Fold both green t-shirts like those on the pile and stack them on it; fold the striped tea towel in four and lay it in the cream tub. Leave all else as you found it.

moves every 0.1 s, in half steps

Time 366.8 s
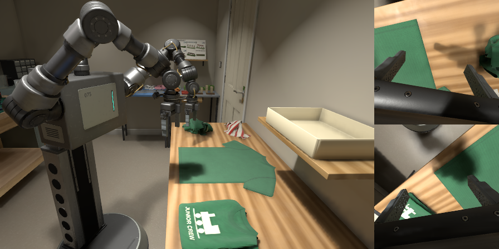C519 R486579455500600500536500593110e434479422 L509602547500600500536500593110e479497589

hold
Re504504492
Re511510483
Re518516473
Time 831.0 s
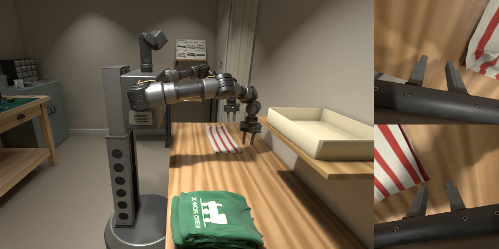C519 R591623523497600500599503486034e543535489 L589625630509599495402508482034e531534654

R494496500500542498500 L464454456486464497500
R494498500500542500500 L463460450484466497500
R494498500500542500500 L457464441484466497500
R492496502500542500500 L454466435486466497500
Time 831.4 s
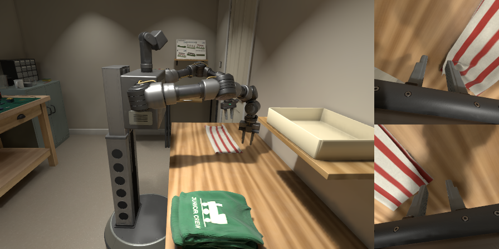C519 R590623523498600501592503460034e544536486 L582618620513598488409507460034e525531661

R492498500500542498500 L450470427486464499500
R492498500500542498500e503498486 L450474421486464497500
R492500500500542500500e501492488 L453478417484464497500
R492498502500542500503e500492492 L453482415484464497500
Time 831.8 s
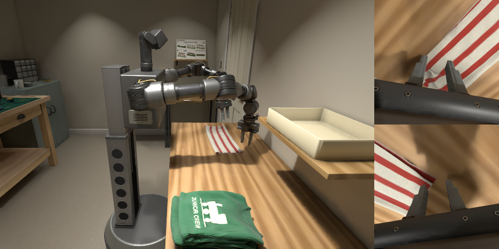C519 R589623523498600501577502436034e544536484 L573613606519597482421504439034e523530664

R490500499498542500500e501500490 L453490417486464499500
R492498502500542498500e501494488 L457492415486464497500
R492502500500538500500e500496492 L457498409490464495500
R492500500500536500500e500496494 L457502405492462494500
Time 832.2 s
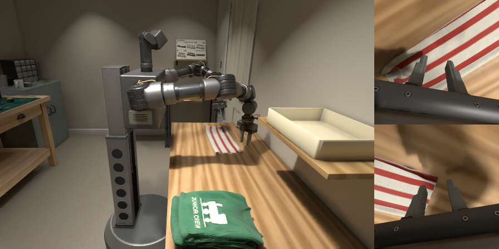C519 R587623523499600501558502419037e544535482 L565612590526595480437501422034e526530660

R490502501498532500500e500500494 L456504399494460492500
R488504499498532500500 L454508393494460492500e563480383
R488506501498532500500 L454510387497460490500
R490504499500532500500e500496494 L458512383497460490500e558460319
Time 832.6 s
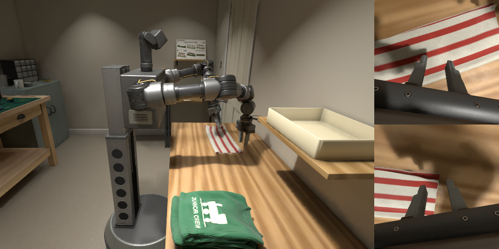C519 R585623523499600500539501408037e545535481 L556613570536592486459502409034e537527639

R488506501500532498500e500496494 L463514382496458492500e543460300
R488506499500532498500 L469516382494458492500e522454289
R486508501500532500500 L478518385494460492500e502466296
R488510501498530500500 L490522387496462492500e491488313
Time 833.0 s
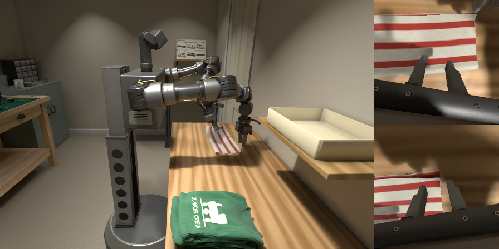C519 R583625523500600500519500402037e545536479 L551617548544590493484500401034e542519601

R486512503498524500500 L498530392498468496500e485516343
R486514503500516500500 L504538394498474498500
R486516505500512500500e500502494 L508548398500478500500
R486520503500512500500e500500498 L510550402500482500500
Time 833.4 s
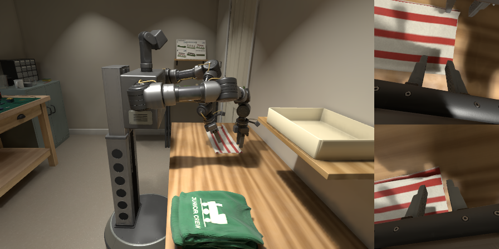C519 R580628524500600500508500400037e545538478 L552624528545589501502500400034e539525574

R490514501 L506536432500488500500
hold
L500502496
hold
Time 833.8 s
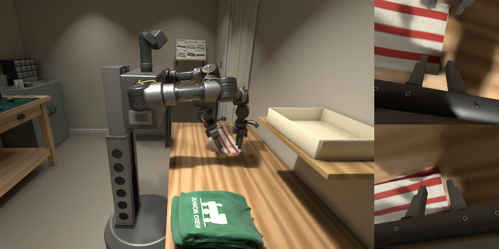C519 R579629524500600500506500400037e545537478 L552628522545589503505500400034e537530565

hold
hold
hold
hold
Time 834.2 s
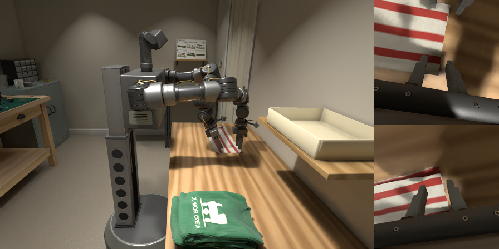C519 R579629524500600500506500400037e545537478 L552628522545589502505500400034e537530566

hold
R498510500502500500500 L500510500502500500500
R498520498504500500500 L500522500
R500528498506500500500 L500530500504500500500
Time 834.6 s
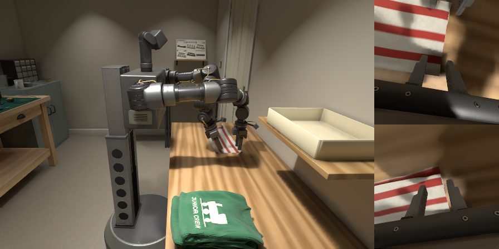C519 R579631524500600501506501400037e545539478 L552630522545589503505501400034e537531565

R502528500506500500500 L502530500506500500500
R500528502506500500500 L502528500506500500500
R498526502 L500528500506500500500
R500518500504500500500 L500518500
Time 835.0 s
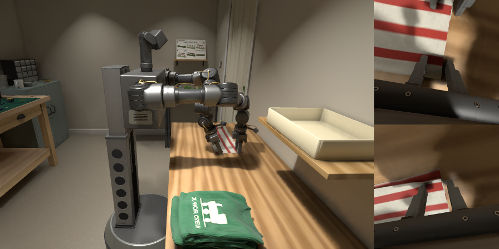C519 R579636524500600504506504400037e545543476 L553635522545589507505505400034e537536562

hold
R500500500
hold
hold
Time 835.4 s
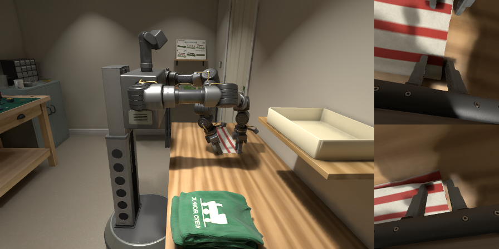C519 R579637524500600505506505400037e545543475 L553636522545589507505505400034e536537562

R500500500
hold
hold
R500500502
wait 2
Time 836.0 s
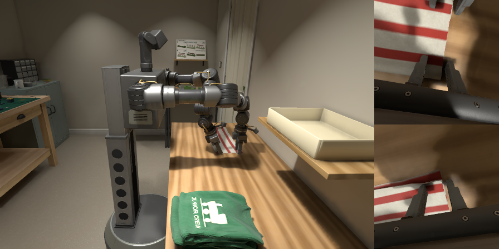C519 R579637524500600505506505400037e545543475 L553636522545589507505505400034e536537562

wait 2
R500504500 L500502500
R500506500
R500508500 L502504500
R500508502 L502504500
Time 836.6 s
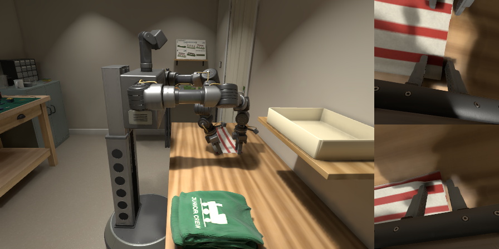C519 R579637524500600505506505400037e545544475 L553636522545589507505505400034e537537562

L502506500
R500508502500500500494 L502506502500500500497
R500508504 L504506504
R500508506502500500489 L504506506502500500500
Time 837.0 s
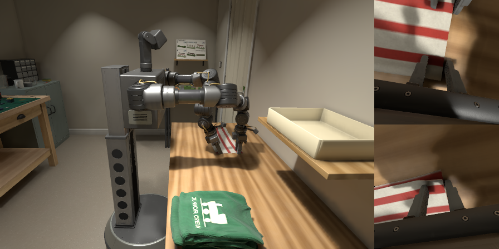C519 R579637524500600505506505400032e545544476 L553636522545589507505505400032e537537562

R498508508504500502500 L504504508504500500494
R498508506504500502495 L503504510504500500489
R498508508504500502500 L501504510504500500500
R499508510504500500494 L501506510504500500495
